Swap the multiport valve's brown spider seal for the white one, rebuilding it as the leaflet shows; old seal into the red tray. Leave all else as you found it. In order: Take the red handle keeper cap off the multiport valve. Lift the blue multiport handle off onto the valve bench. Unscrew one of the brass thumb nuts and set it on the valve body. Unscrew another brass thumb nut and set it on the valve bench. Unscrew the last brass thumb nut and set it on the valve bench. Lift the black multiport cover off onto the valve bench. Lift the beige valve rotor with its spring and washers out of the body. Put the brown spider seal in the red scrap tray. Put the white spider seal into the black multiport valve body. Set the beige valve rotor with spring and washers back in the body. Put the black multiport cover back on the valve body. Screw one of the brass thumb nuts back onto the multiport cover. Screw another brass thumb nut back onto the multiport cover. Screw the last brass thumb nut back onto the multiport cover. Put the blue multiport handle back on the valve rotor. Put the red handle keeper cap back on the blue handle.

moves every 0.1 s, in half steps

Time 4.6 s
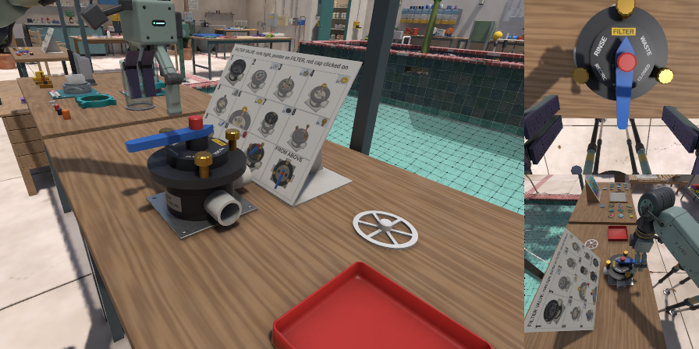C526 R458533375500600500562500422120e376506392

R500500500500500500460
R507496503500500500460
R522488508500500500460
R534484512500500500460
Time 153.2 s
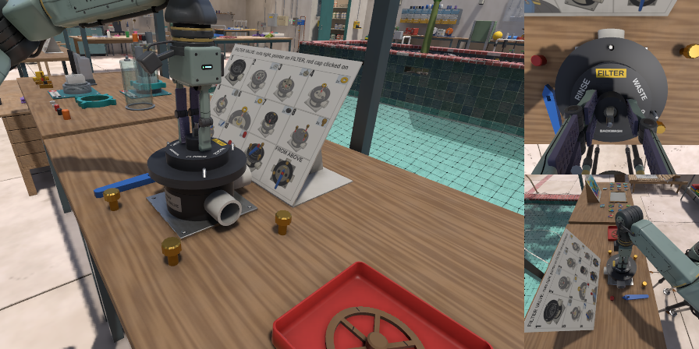C526 R472547380499600500562500422038e387509395

hold
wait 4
R500500500500500500518
hold
hold
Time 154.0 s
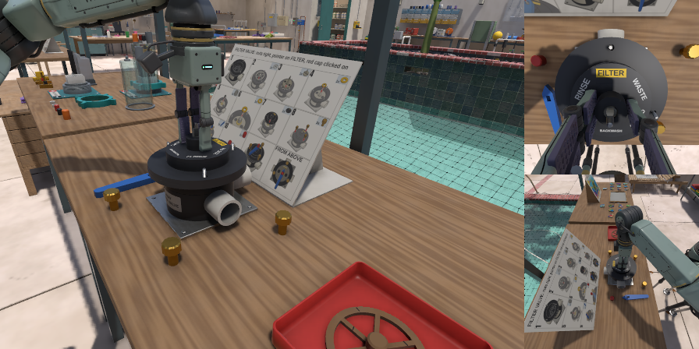C526 R472547380499600500562500422042e387509395

hold
hold
hold
R500492500
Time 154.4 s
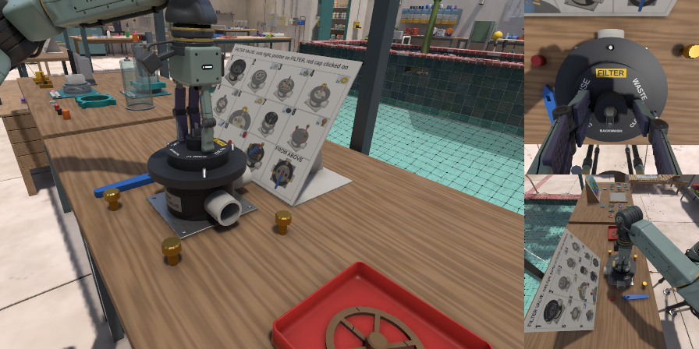C526 R472547380499600500562500422056e387509395

R500472500
R498450499500488500500
R498428496500458500500e511474486
R492418491502434501481e513474484
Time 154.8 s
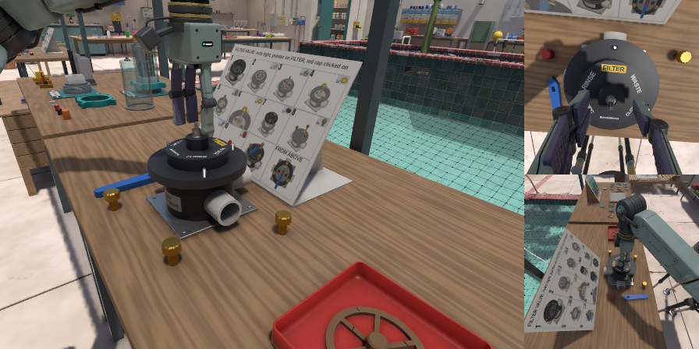C526 R472539380499600500568500427056e388505393

R484420479500424500500e502470481
R473438470500424500500e483462473
R459464462500428500500e465470477
R448498460500430500500e457500493
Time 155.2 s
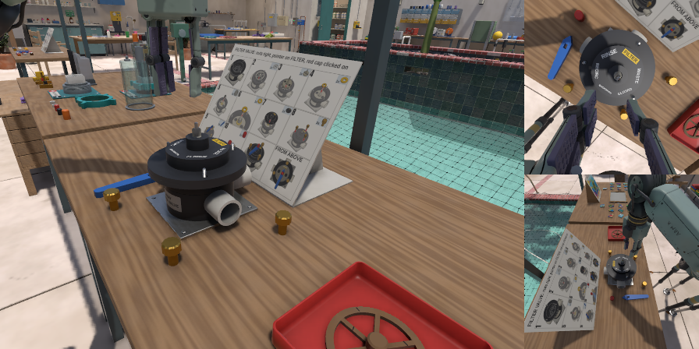C526 R466523373500600500598500480037e385498388

R437530464500420500500e447530511
R429556473499410502500e440550520
R427574485499404502500e427550513
R430584497500400500500e418548503
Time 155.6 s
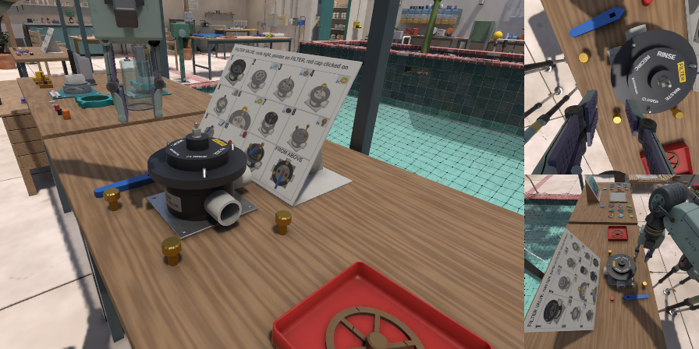C526 R452534367500600500590500544037e371506390

R434586508500400500500e412542491
R441584516499404502500e416536483
R448578520499412502500e427532479
R457568522500424500500e436522474
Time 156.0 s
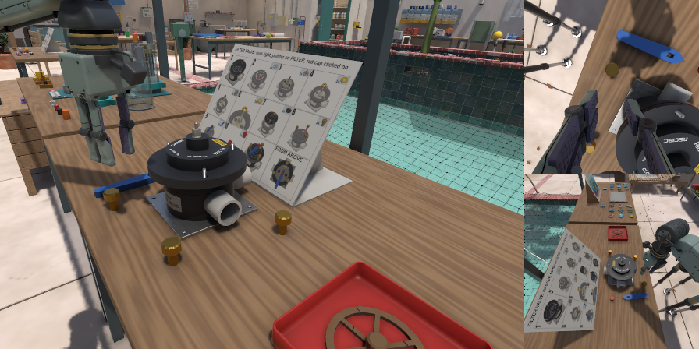C526 R439552370500600500540500592037e353514387

R465560521500434500500
R475548515500446500500
R484536510500460500500
R489526507500474500500
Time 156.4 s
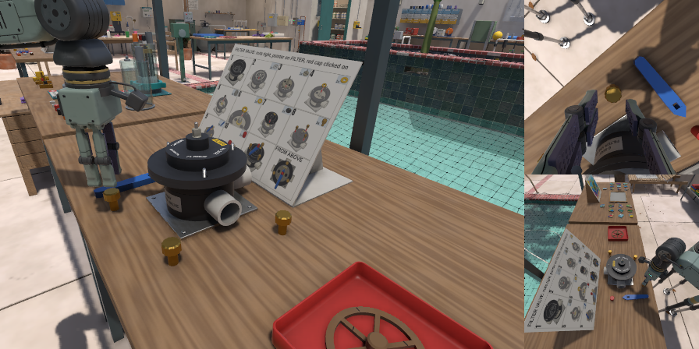C526 R433563374500600500498500600037e344515381

R496512505500488500500
R500502500
hold
hold
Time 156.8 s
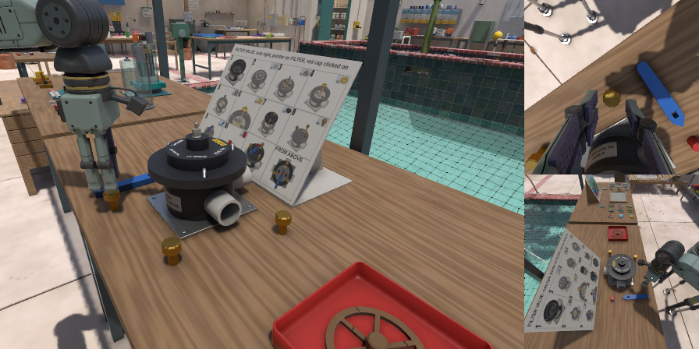C526 R432564374500600500493500600037e343515381

R500518500
R500534500
R500534500
R500528500502502501483
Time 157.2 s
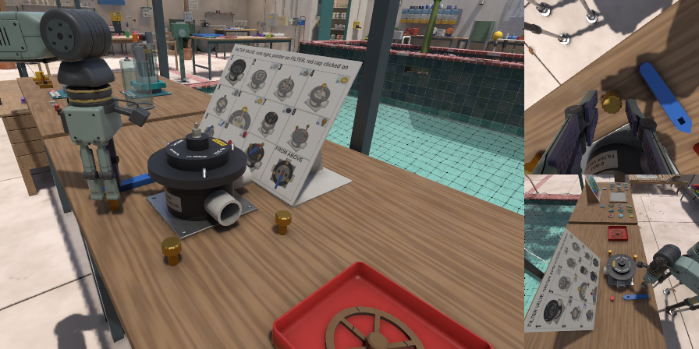C526 R432569374500600500493500600037e343517382

R498516499
R500504500500498500500
hold
hold
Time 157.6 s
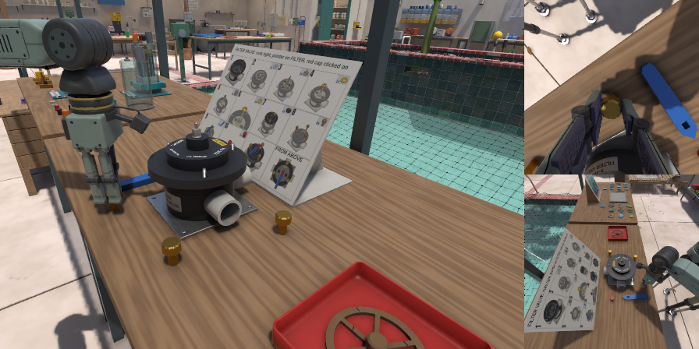C526 R432572374500600500493500600025e343518382

hold
R500500500500500500493
R500500500500500500504
hold
hold
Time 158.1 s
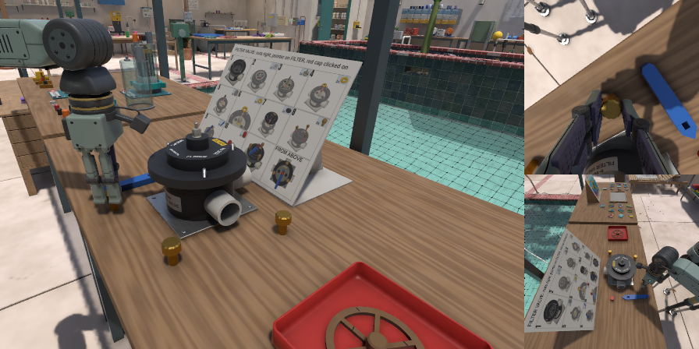C526 R432572374500600500493500600025e343518382

R500480500500488500500
R502458501500470500500e503488497
R505446504500444500500e510486500
R509446508500420500500e518490507
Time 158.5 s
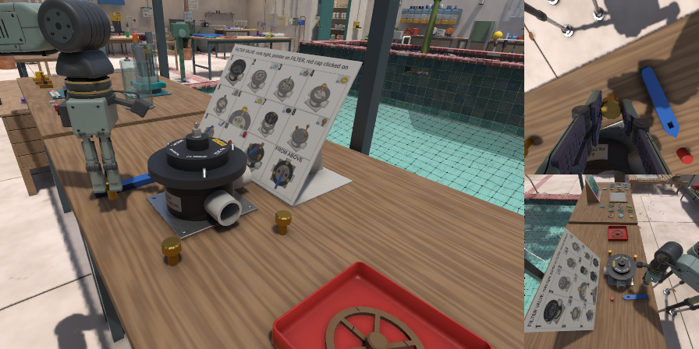C526 R433564374500600500469500595025e343515381

R515446510500410500500e527494514
R523448513500408500500e532496521
R526452516500408500500e538496523
R529452518500406500500e541494523
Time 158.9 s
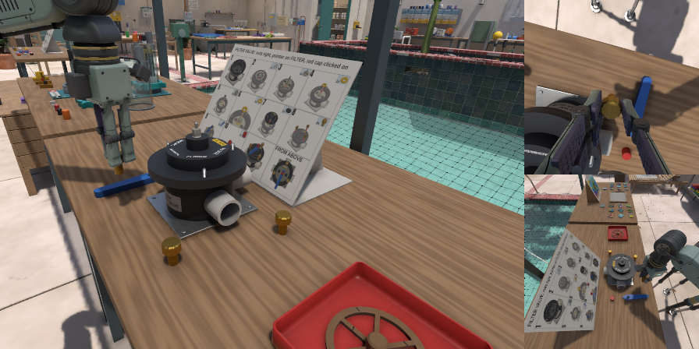C526 R437553377500600500416500554025e350514385

R532456521500406500500e543492520
R535460523502406501500e544486515
R537462525502406501500e545484514
R538464526500406500500e546490517
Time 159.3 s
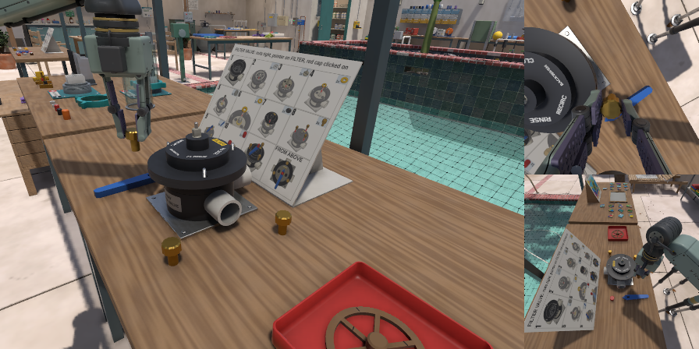C526 R445543382500600500401500486025e360511389

R540470527500408500500e542486511
R543476527501410498500e542482506
R541486526503414500500e537480502
R534500522502428501500e527486501
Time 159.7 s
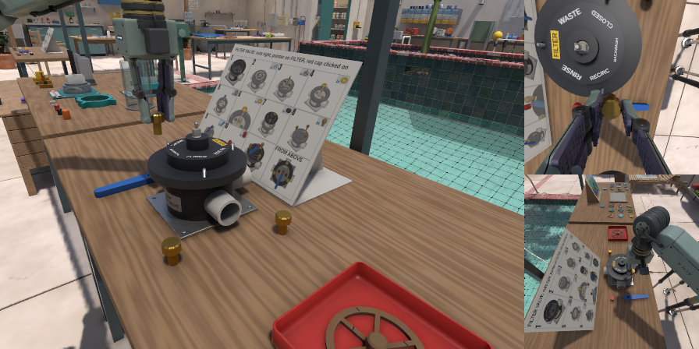C526 R454538388500600500432500427025e369508391

R520514514500452500500e512494502
R506522505501476498500
R500516500501492498500
hold
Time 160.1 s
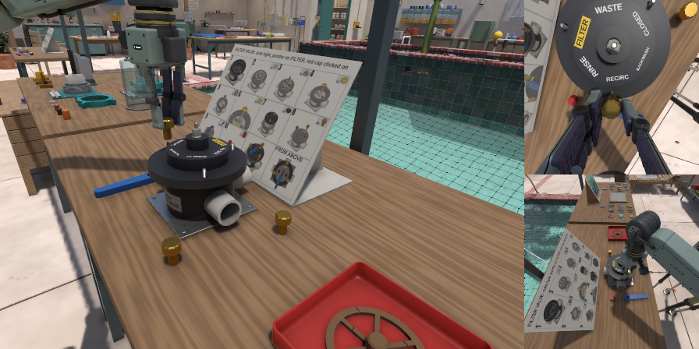C526 R456542390500600500450500413025e370507391

hold
hold
R500502500
R500504500
R500506500
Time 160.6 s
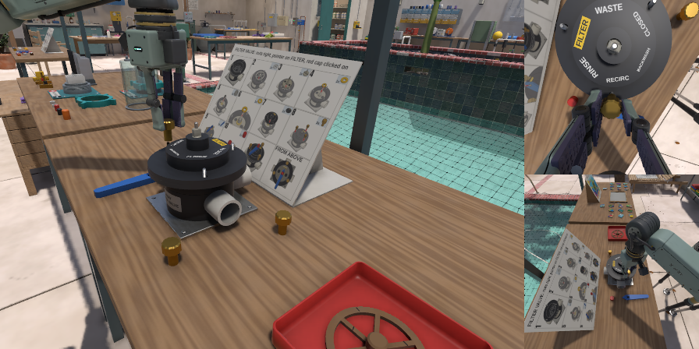C526 R456542390500600500450500413025e370508391

R499508502
R499508502
R500508500
R500508500
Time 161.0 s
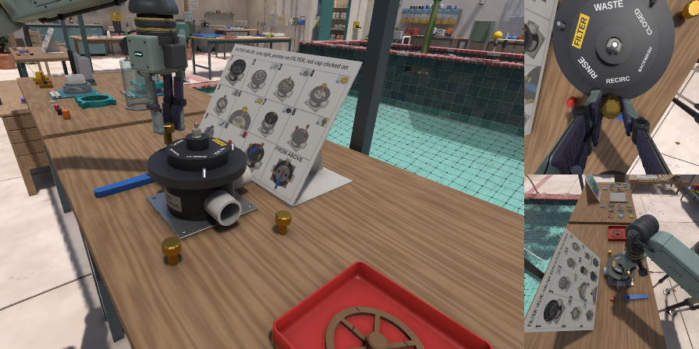C526 R456544390500600500450500413025e370508391

R500508500
R500508500
R500508500
hold
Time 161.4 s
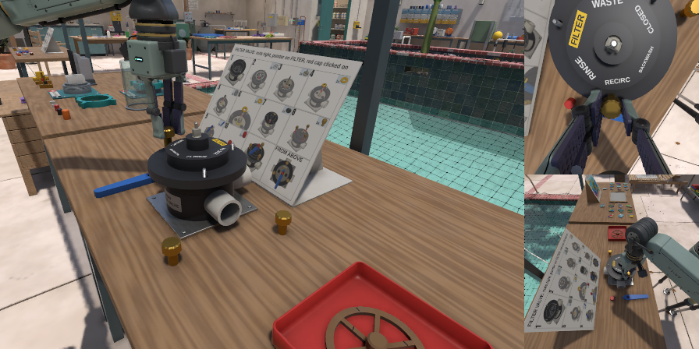C526 R456546390500600500450500413025e369509392

R502500501
hold
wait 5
R502500501500546500500
R502500501500594500500
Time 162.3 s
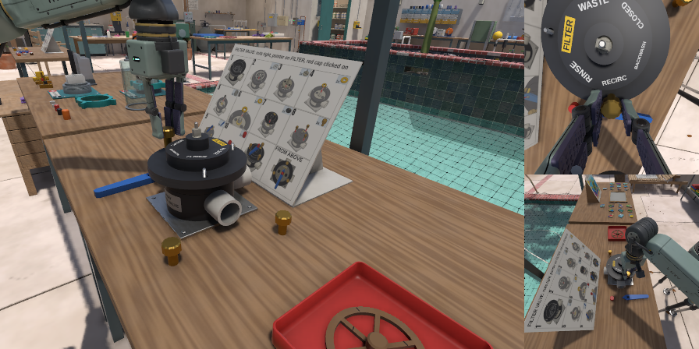C526 R456546390500600500432500427025e370511393

R502500501498612499500e514540524
R502500501498612499500e511526514
R502500501500610500500e505508504
R502500501500612500500e501498498
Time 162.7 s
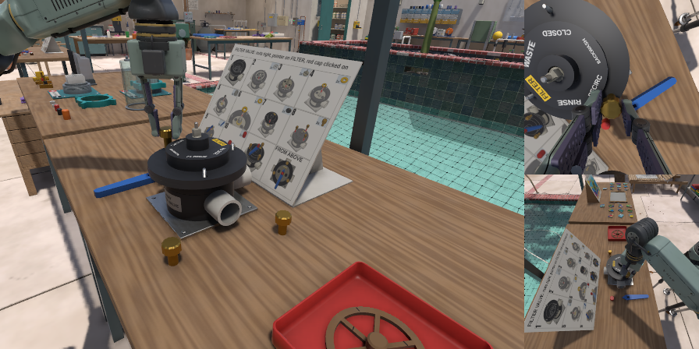C526 R456546390500600500400500491025e372517396

R502500501500614500500e503504503
R502500501500612500500e503502503
R503500500500614500500e498496499
R503500500500612500500e501496498
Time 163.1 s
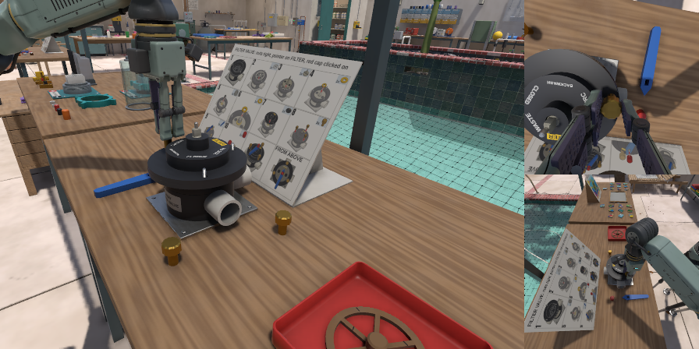C526 R456546390500600500434500575025e372516396

R503500500500612500500e500500500
R503500500500614500500e502502501
R501500498498612499500e502502501
R501500498498612499500e500500500
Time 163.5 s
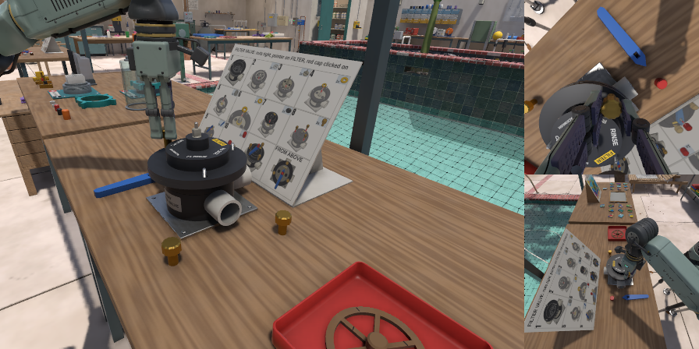C526 R456546390500600500513500599025e372517396

R501500498500614500500e500494497
R501500498499610502500e503502503
R500500500499612502500e505506504
R500500500500612500500e498498499
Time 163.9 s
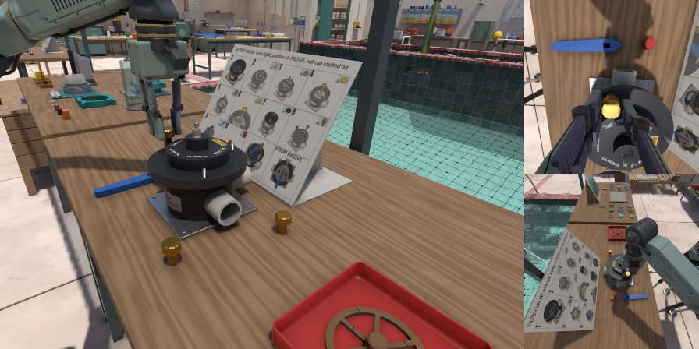C526 R456546390500600501582500557025e372517396

R500500500499612502500e502502501
R500500500499610502500e503504503
R500500500499610502500e500496497
R500500500499614502500e498492496
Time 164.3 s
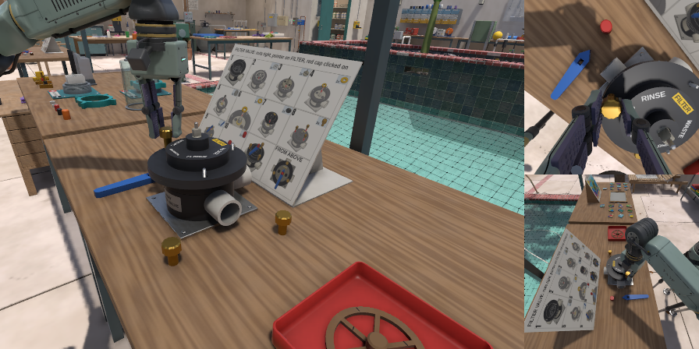C526 R456546390500600500597500477025e372517396

R500500500499612502500e500504503
R500500500500610500500e502502501
R500500500500610500500e503504503
R500500500500604500500e502502501
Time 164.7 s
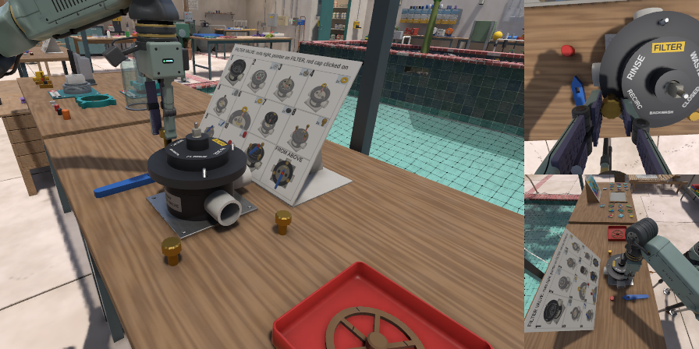C526 R456546390500600500550500413025e372517396

R500500500500566500500
R502500501500526500500
hold
hold
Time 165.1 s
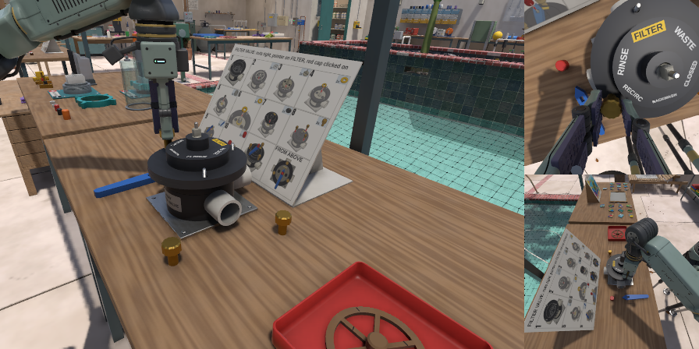C526 R456546390500600500531500405025e372518397

R502500501500452500512e487472484
R500500500500406500500
R500500500500388500500
R500500500500390500500e490474484
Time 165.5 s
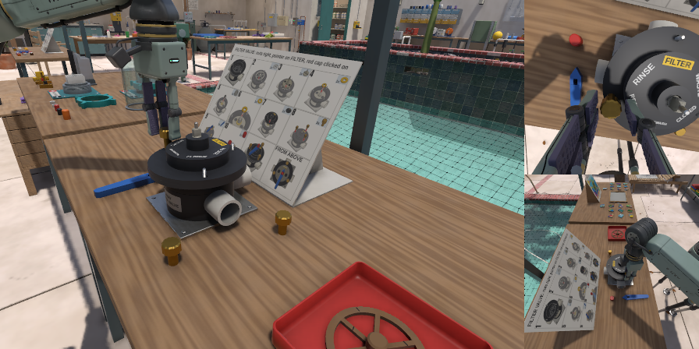C526 R456546389500600500576500435035e369510392

R499500502500388500500e497490495
R500500500500388500500e497496497
R500500500500390500500e500498497
R500500500500390500500e500506503
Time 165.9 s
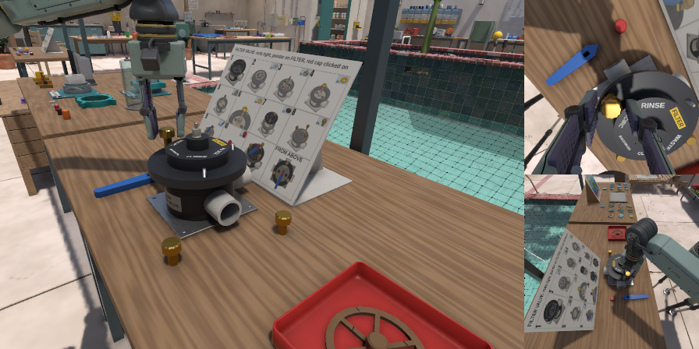C526 R456546390500600500597500523037e369509391

R500500500502388501500e502506504
R500500500502392501500e500500500
R500500500500388500500e498498499
R500500500500388500500e500504503
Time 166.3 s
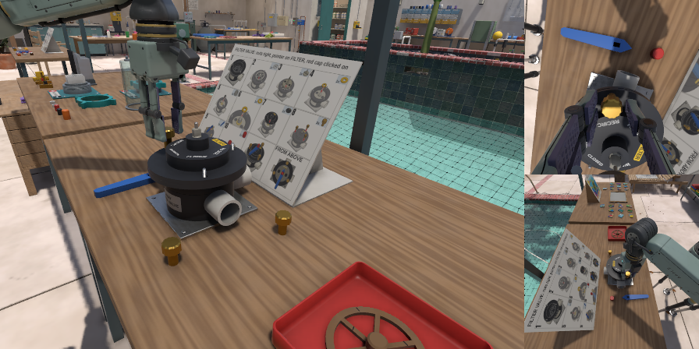C526 R456546390500600500548500588037e369509392

R500500500500388500500e498498499
R500500500500388500500e498494496
R500500500502390501500e500500500
R500500500502392501500e502504504
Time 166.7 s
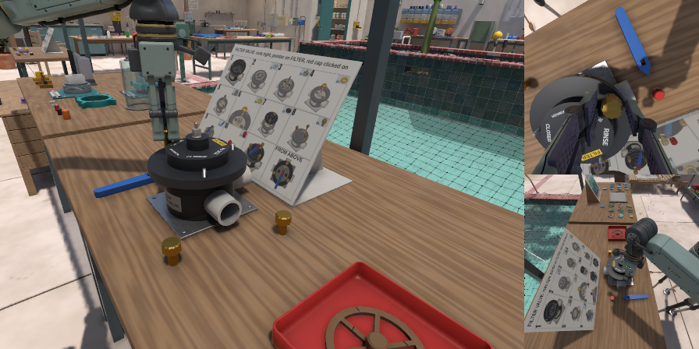C526 R456546390500600500468500595037e369509391

R500500500500390500500e500500500
R500500500500388500500e498500499
R500500500500390500500e500506503
R500500500500388500500e502506504
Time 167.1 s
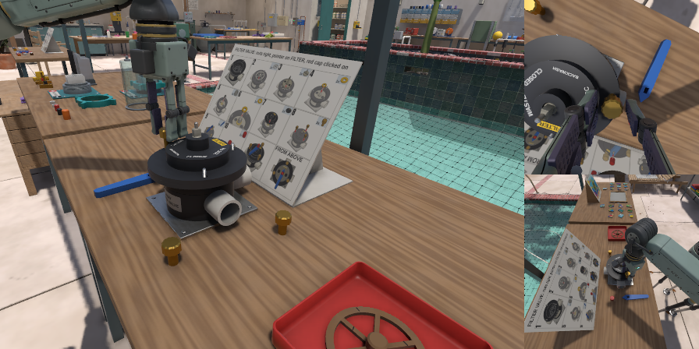C526 R456546390500600500408500539037e369509392

R500500500502388501500e498494496
R500500500502390501500e500494497
R500500500500390500500e499502502
R500500500500392500500e500500500
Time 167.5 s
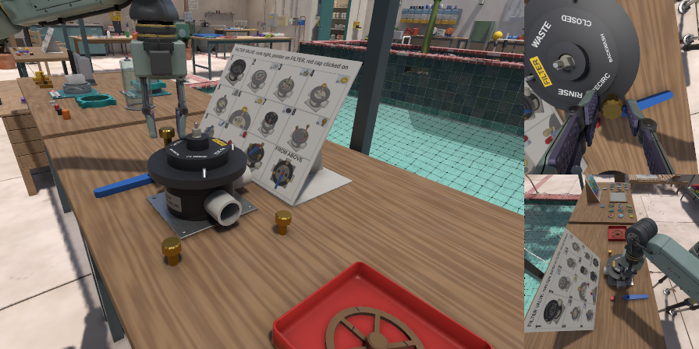C526 R456546390500600500409500458037e369509392

R500500500500392500500e498498499
R500500500500396500483e500496497
R500500500500432500500
R500500500500482500500
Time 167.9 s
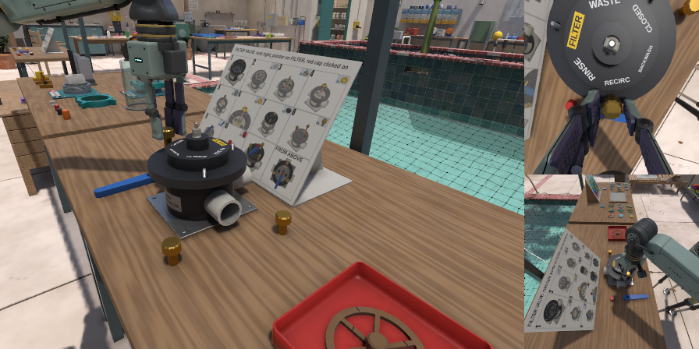C526 R456546390500600500449500414028e369508391

R500500500500540500500
R502500501500588500500e516548531
R502500501500608500500
R502500501500612500493e513532519
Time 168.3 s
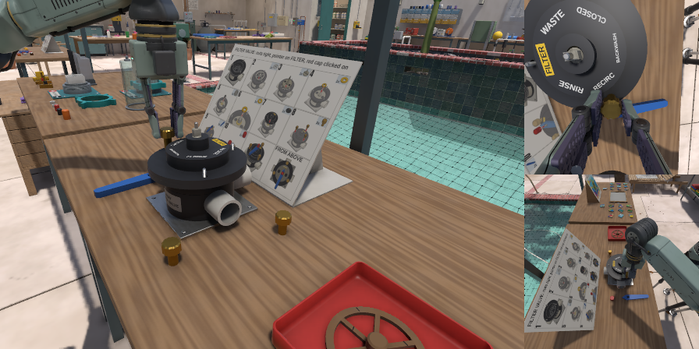C526 R456546389499600500408500461025e371515395

R502500501498612499504e500506503
R502500501498612499500e500506503
R502500501500612500500e503504503
R502500501500612500500e498498499
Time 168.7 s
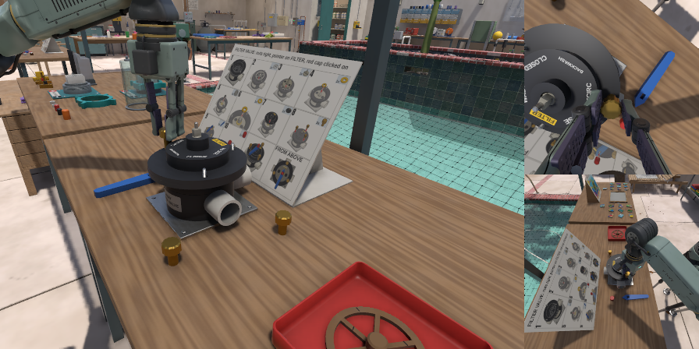C526 R456546390500600500405500532025e372517396

R502500501500612500500e498496499
R502500501498612499500e498498499
R503500500498610499500e500500500
R503500500498614499500e502504501
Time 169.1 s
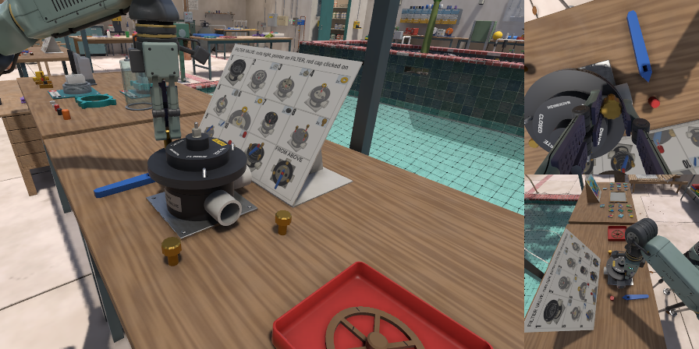C526 R456546390499600500470500596025e372516396

R503500500498614499500e500502500
R503500500498612499500e497494497
R501500498498612499500e499502502
R501500498498612499500e500506503
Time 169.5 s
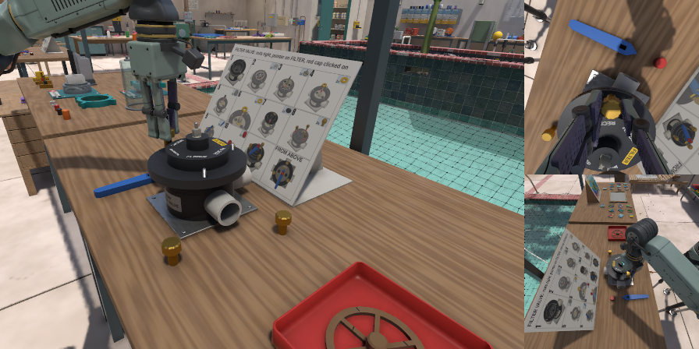C526 R456547390500600500552500586025e372516396

R501500498498612499500e498498499
R501500498498610499500e502504501
R501500498499612502500e503504503
R501500498499610502500e501496498
